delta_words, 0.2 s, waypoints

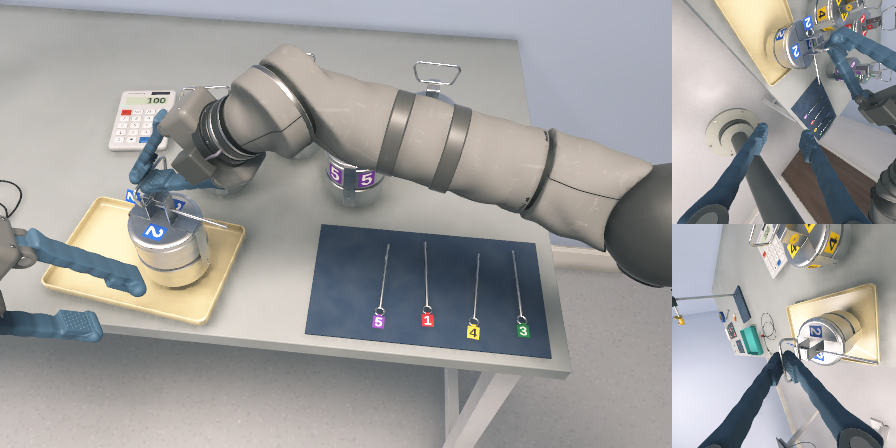R -218 488 454, -71 66 25, 62 75 -22, 0. L -214 467 269, 49 82 30, 70 -57 43, 50. Camera 1490, 1 79 62, 100 -1 0

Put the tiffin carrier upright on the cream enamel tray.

R down 12 L right 0
